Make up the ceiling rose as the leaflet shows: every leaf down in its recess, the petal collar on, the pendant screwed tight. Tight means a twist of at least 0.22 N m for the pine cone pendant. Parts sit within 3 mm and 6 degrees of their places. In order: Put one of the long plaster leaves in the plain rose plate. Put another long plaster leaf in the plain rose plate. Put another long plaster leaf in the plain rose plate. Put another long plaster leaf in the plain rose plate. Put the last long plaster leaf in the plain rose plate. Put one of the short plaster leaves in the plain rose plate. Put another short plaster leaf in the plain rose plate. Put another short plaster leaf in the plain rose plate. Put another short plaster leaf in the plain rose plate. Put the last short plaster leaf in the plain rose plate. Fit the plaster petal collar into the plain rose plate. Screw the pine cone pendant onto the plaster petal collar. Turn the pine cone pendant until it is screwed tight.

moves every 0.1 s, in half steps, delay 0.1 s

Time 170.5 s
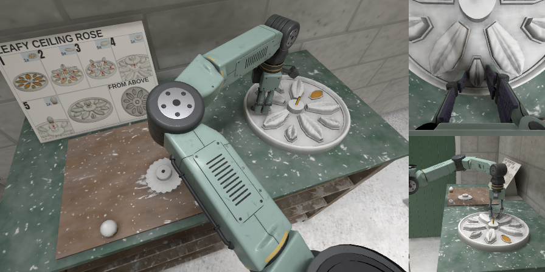C554 R548627377500600500497500400046e487567310

hold
R500488500
R500466500
R495442491
R485424473500498500500
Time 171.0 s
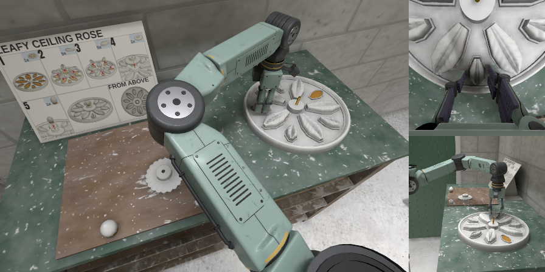C554 R548624377500600500497500400046e487566310

R470428451500496500500
R459446429500492500500e450480442
R450470415500488500500e435504435
R446488410498486501500e433510427
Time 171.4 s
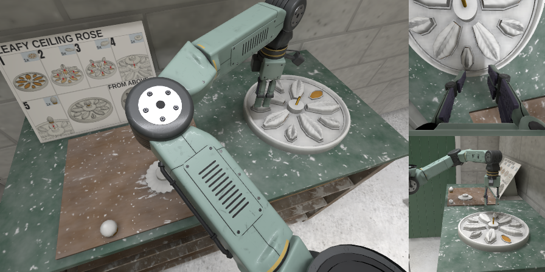C554 R542610368500600501500501400046e481559301

R446498408498486501500
R445500406498486501500
R444500404498486501500
R445500406497486499500
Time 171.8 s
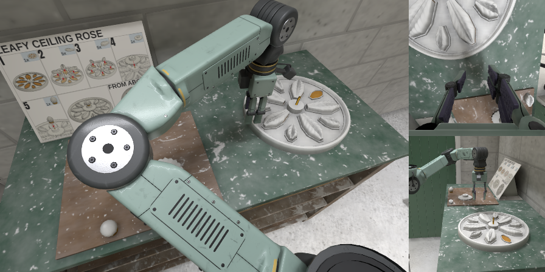C554 R529608346500600502511502401046e465560280

R445502406497486499500
R443502405497486499500
R445502406498486501500
R446500408498486501500e480504385
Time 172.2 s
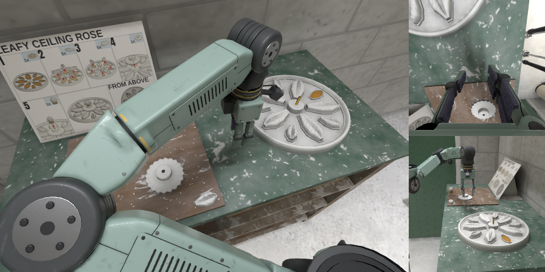C554 R518608327500600502521502402046e457563257

R446502408496486501500e487504380
R444504404496486499500e492518377
R448514409497486499500
R451528419497488499500
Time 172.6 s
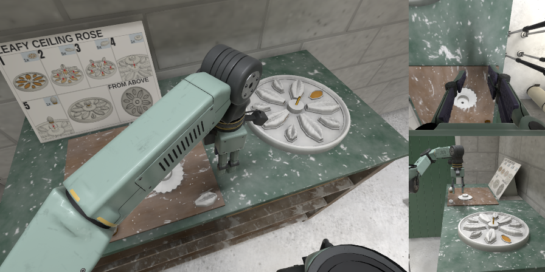C554 R507609308500600501530501405046e455566232

R464538438498492501500e506532414
R478540463e509514443
R491530484498498501500e505504471
R497514497
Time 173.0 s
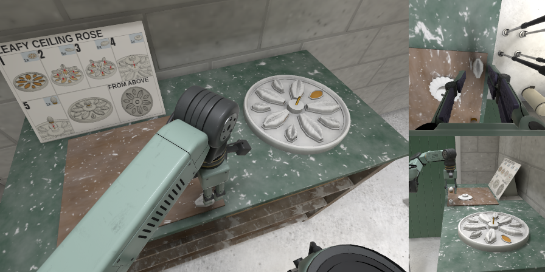C554 R500615297500600501535501406046e456571220

hold
R500500500
hold
R500510500
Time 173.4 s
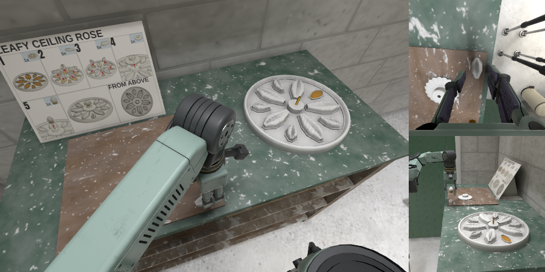C554 R500617297500600500535500406046e456571219

R500526500
R500540500
R500548500
R500544500
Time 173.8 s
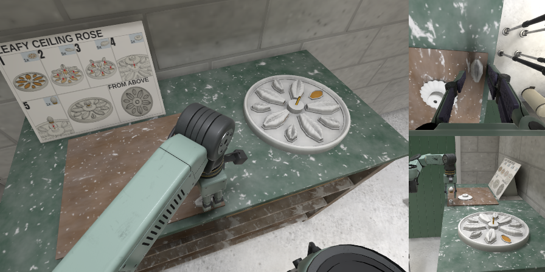C554 R500624297500600500535500406046e455575219

R500532500
R500520500
hold
hold
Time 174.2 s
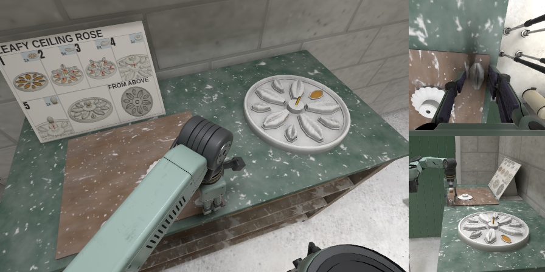C554 R500629297500600500535500406046e455577219

hold
R500500500500500500460
R500500500500500500460
R500500500500500500460
R500500500500500500460
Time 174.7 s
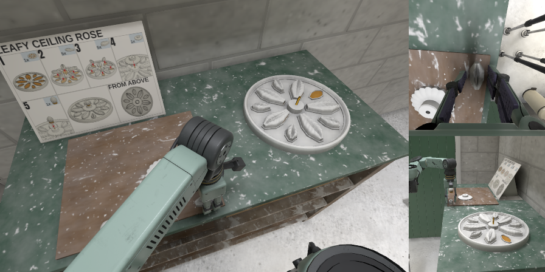C554 R500629297500600500535500406041e455577219

hold
hold
hold
hold
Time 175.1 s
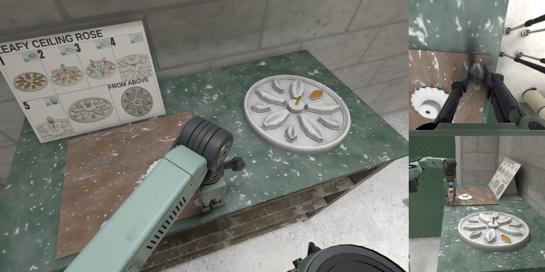C554 R500629297500600500535500406029e455577219

R500488500
R500466500
R506438506
R518416517
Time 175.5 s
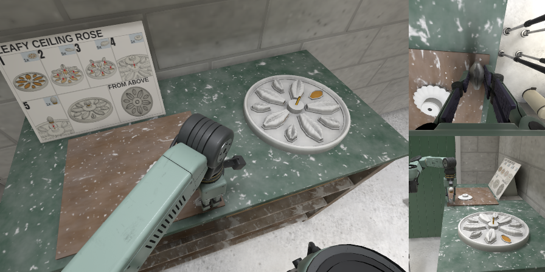C554 R500625297500600500535500406029e456574219

R536416535500498500500
R557438553500496500500
R574462569500496500500
R583482576500496500500e511452629
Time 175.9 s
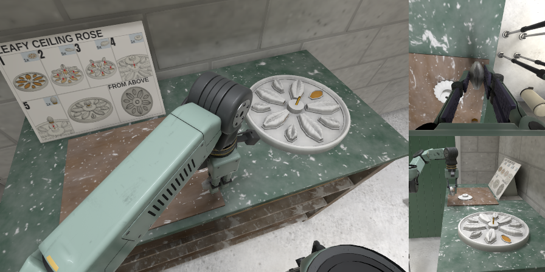C554 R507610303499600500537500407029e456564230

R584496578501494497500e513478632
R582500579501494497500e514500636
R582500579502494499500e524506635
R584500578502494499500e532514635
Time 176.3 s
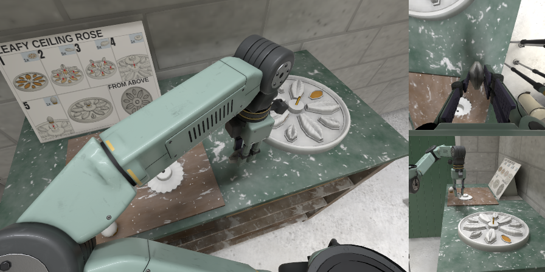C554 R526608321500600499540499409029e461557265

R584502578502494499500e542514625
R584502578502494499500e553502615
R584502578502494499500
R584500578502494499500e564504597
